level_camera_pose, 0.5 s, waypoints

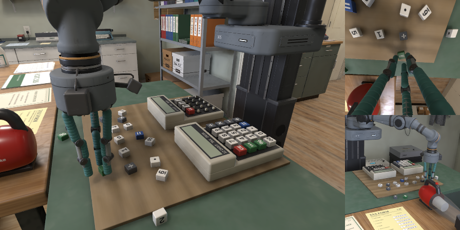R -153 281 349, -1 100 -2, 94 0 -34, 27. Camera 328, 0 43 90, 100 0 0
R462570337499600498594500466027

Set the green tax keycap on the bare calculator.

R491559374500600499589500454023
